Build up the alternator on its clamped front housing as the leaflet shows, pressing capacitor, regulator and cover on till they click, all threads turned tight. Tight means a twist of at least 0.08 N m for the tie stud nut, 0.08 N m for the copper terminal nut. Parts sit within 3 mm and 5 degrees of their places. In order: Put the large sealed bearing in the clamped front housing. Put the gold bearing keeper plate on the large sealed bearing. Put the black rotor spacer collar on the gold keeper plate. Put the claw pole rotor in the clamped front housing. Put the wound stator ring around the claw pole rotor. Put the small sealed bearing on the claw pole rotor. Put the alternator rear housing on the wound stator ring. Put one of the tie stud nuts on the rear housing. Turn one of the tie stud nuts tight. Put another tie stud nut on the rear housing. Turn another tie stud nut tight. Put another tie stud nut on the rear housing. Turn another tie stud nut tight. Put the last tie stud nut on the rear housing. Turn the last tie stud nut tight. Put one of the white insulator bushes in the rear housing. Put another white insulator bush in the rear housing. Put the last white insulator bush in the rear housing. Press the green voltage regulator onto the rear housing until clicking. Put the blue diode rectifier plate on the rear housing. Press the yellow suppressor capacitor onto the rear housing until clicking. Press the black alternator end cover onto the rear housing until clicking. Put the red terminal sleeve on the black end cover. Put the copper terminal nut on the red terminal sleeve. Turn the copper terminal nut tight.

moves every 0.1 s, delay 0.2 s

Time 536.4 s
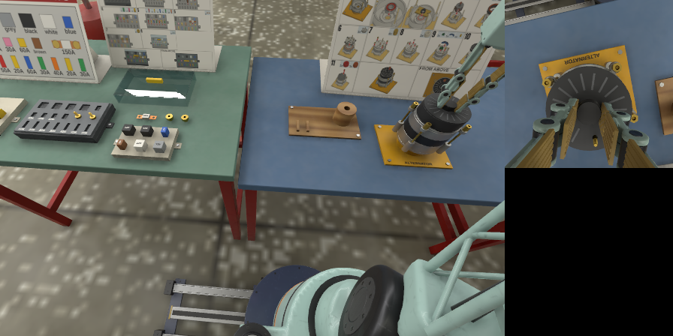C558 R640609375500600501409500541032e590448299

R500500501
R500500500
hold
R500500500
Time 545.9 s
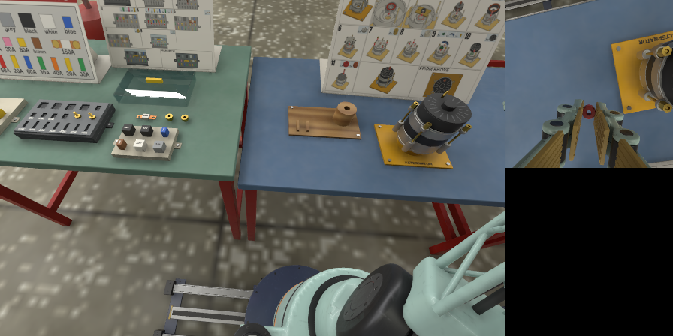C558 R679608375502600500409502541017e610457304

R440484516
R444486515
R450490513
R459495510
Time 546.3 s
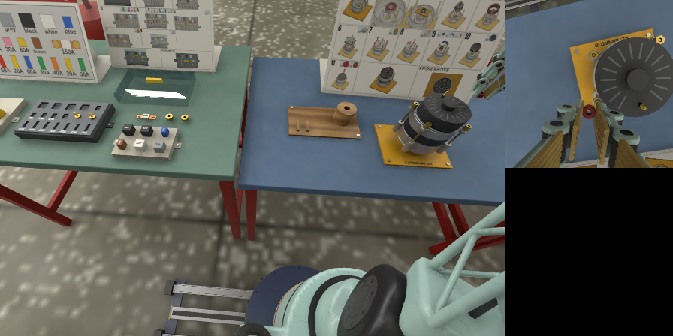C558 R654601381502600500409502541017e596451301

R469499509
R482504505
R493507502
R500506501
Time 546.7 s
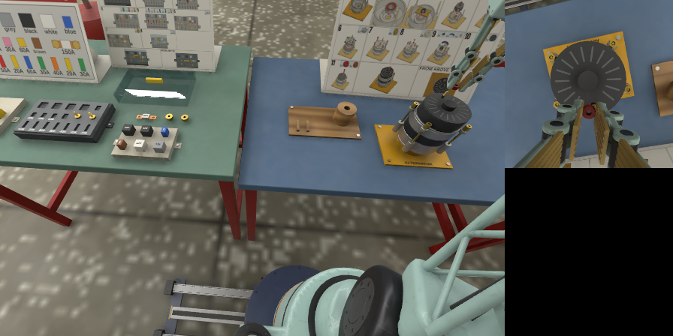C558 R641600384501600500409501541017e589449301

hold
R500500500
hold
R500500500
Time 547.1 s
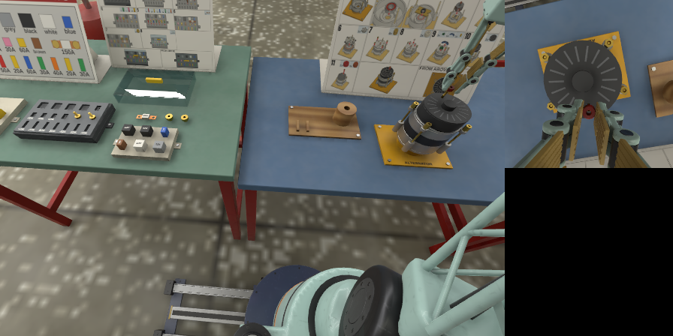C558 R641602385500600500409500541017e590449302

hold
hold
R500501500
R501502501
R501503501
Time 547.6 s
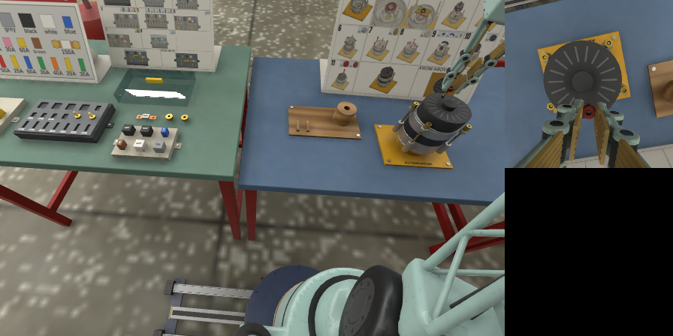C558 R641602385500600500409500541017e590449302

R501504500
R500505500
R500506500
R500506500500500499500
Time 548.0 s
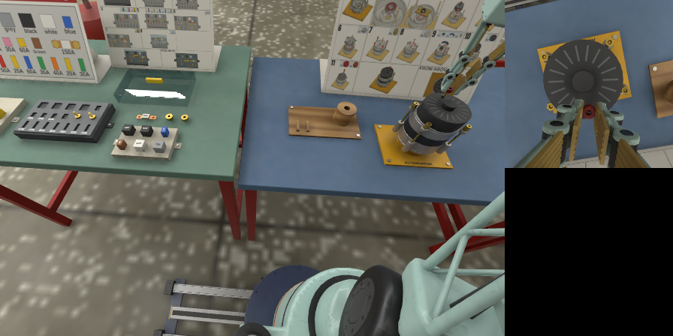C558 R641603385500600500409500541017e591450303

R500505500
R500505500
R500505500
R500505500
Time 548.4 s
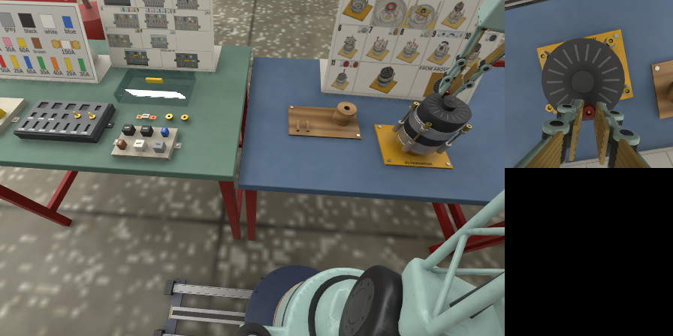C558 R641606385501600500409501541017e591450304

R500505500
R500506500
R500506500
R500504500
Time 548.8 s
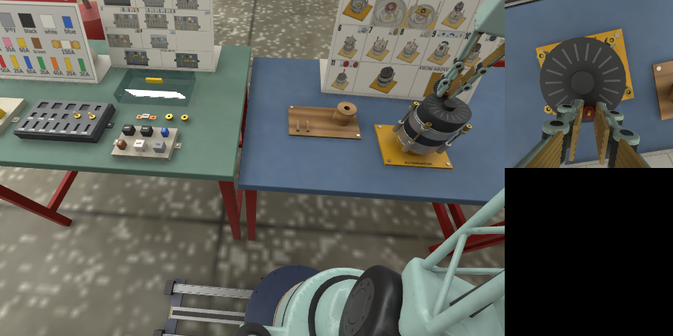C558 R641608385501600500409501541017e592451305

hold
R500500500
hold
hold
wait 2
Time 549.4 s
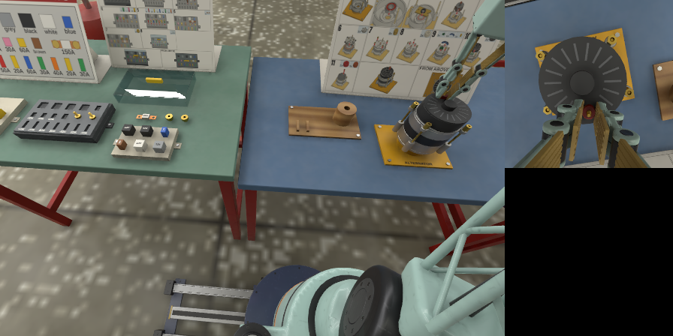C558 R641608385501600500409500541017e592451305

hold
R500500500500500500511
hold
hold
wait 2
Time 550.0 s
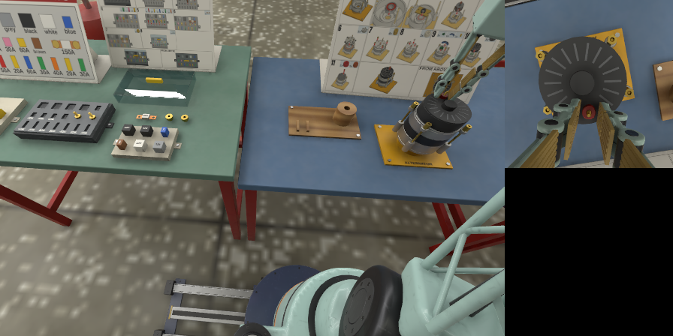C558 R641608385501600500409500541028e592451305

hold
R500494500
R500487500
R502478498
R507475497
R517478492500498501500
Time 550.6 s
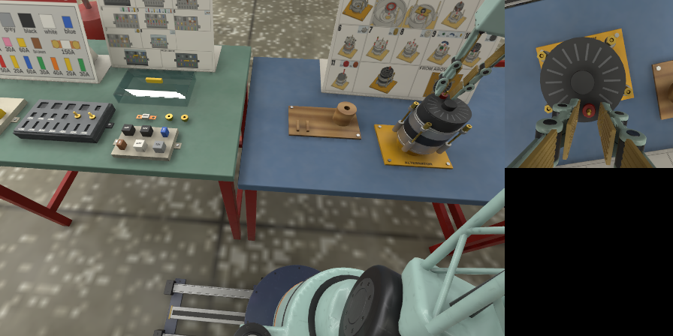C558 R641605385501600500409501541028e590450303

R528486488500497501500
R542498481500496500500
R551506476499496500500
R557514473499496500500
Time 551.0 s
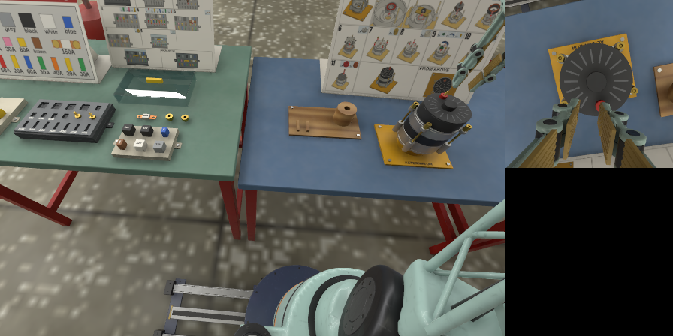C558 R649597381500600501408500539028e594449298

R558518474499495499500
R558521474500495498500
R556522474500495498500
R556524473499495498500
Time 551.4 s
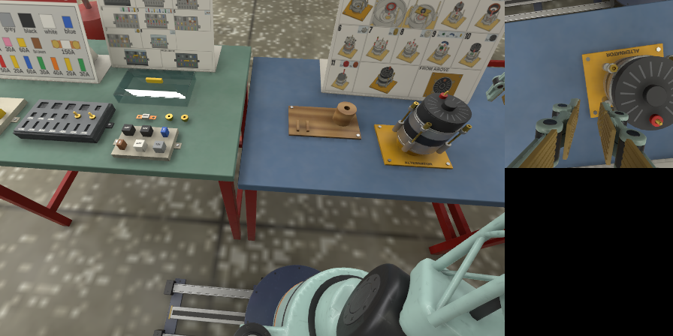C558 R673603370498600501405498532028e608454298

R556525475499495497500
R556527475499495497500
R555528474500495497500
R555529474500496497500
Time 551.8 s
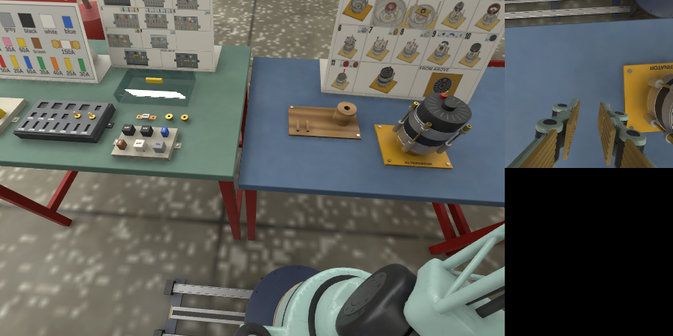C558 R696613360498600500403498525028e625461298

R555529475500496497500
R555529476499495497500
R554530475499495498500
R553531476500495497500
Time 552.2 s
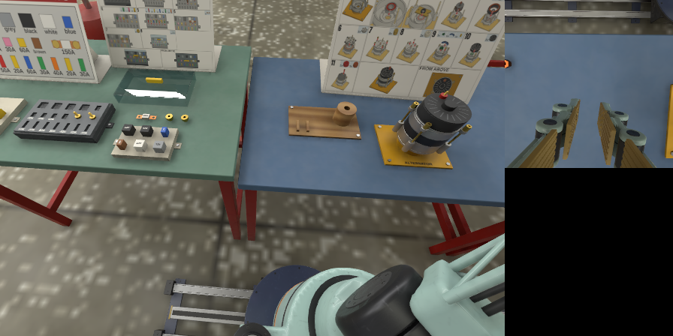C558 R719624349498600501402498518028e642471297

R553531476500496497500
R548529478500496497500
R543527481500496497500
R535522485500497497500
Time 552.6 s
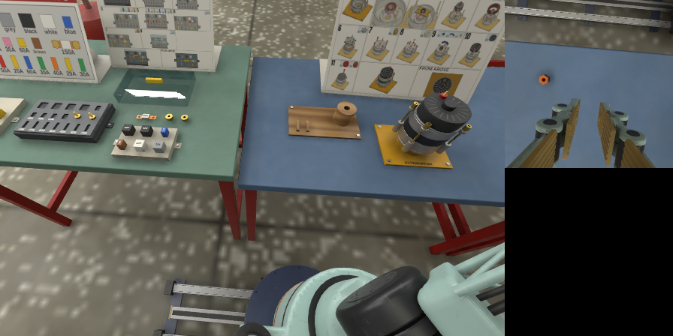C558 R741636339498600501401498512028e659484295

R527517488499498497500
R517512492
R510508496
R505504498500499498500
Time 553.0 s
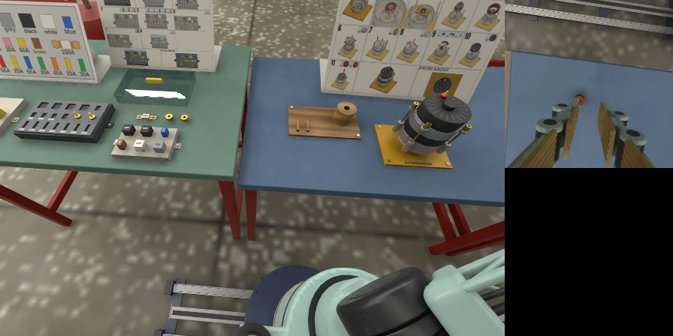C558 R754645333498600500400498507028e668493293

R502501500
hold
hold
R500505501
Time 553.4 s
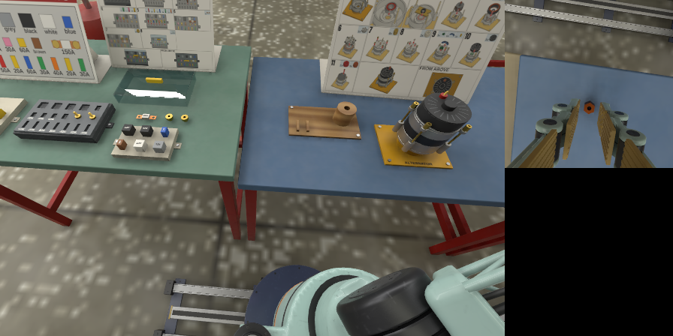C558 R756646332500600500400500506028e669493293

R499509501500501500500
R499515501
R500516500
R500514500
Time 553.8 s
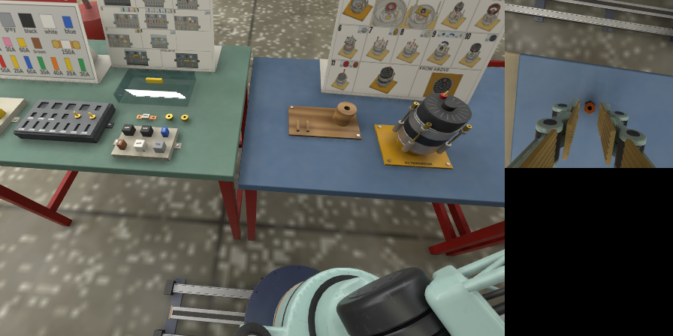C558 R756649333500600500400500507028e670495294

R500509500500500499479
R500503500
R500501500
hold
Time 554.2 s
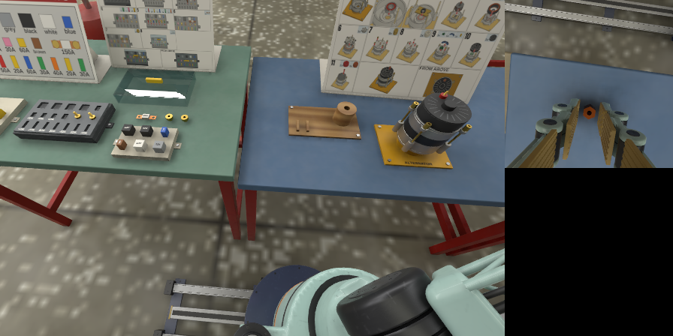C558 R756654333500600500400500507028e671496295

hold
hold
hold
hold
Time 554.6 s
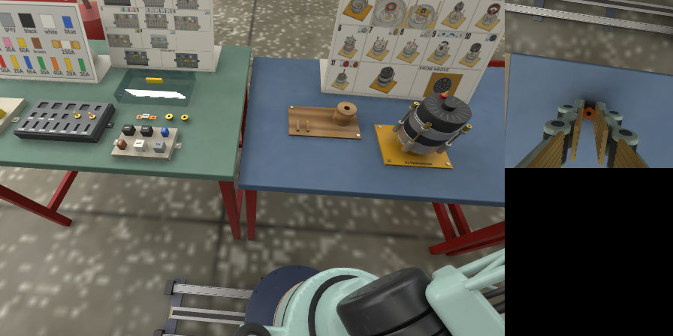C558 R756654333501600500400501507015e671496295

R500494500
R499487501
R494476503500497500500
R488469505500494500500
R477462510500487500500
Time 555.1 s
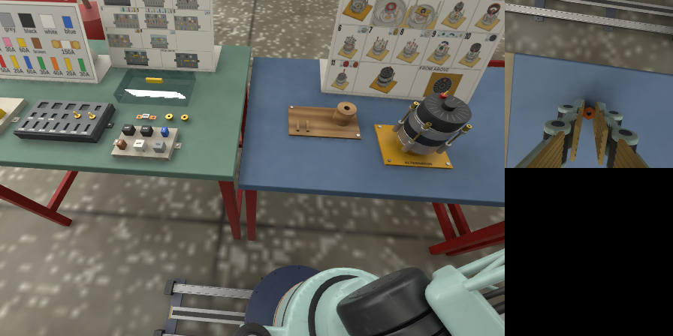C558 R755649333501600500400501506015e668493294

R466461516499481501500
R455463521499476501500
R450466523499472502500
R447469524499470502500
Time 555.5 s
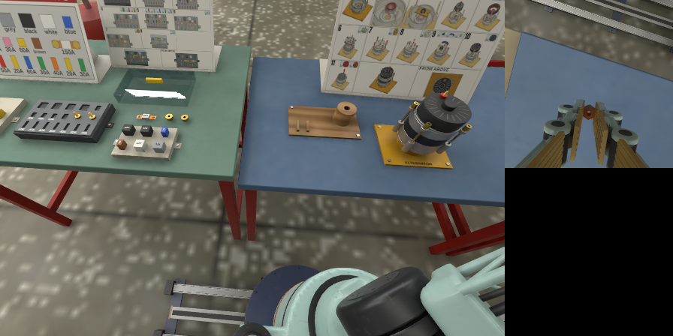C558 R742633339502600501402502481015e655480294

R446472525499470502500
R444474525499469502500
R444475526499468503500
R443477526499468503500
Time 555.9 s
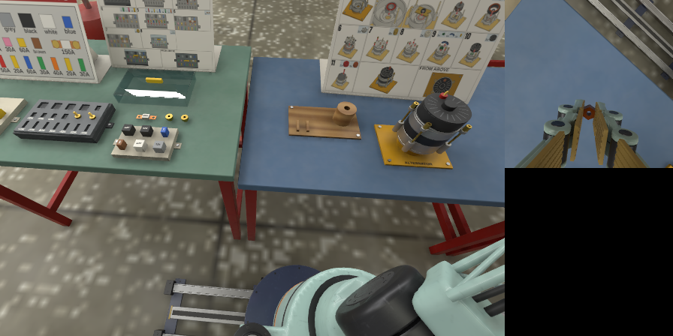C558 R720621349503600500419503441015e637467297

R443478527500468503500
R442480527500468502500
R442481527500468503500
R441482527500467503500
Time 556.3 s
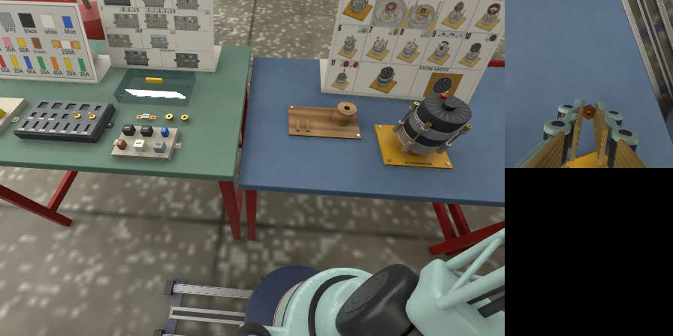C558 R696612360503600500455502411015e620459298

R442482527500467503500
R441484527500467502500
R442485527500468502500
R445488525500469503500
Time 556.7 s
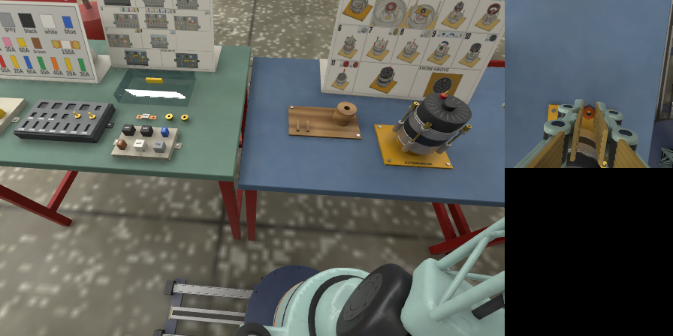C558 R672604371503600500500500400015e604452299

R449490523500471503500
R455493521500475503500
R462496518500479502500
R470499514500483502500
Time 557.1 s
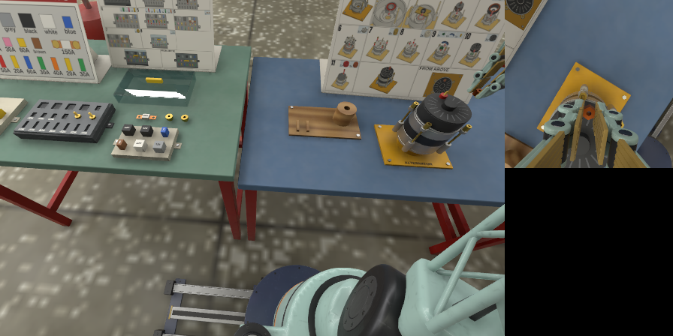C558 R651600380502600500541499409015e593449300

R477503511501487502500
R486506506501492502500
R495508503
R500506501
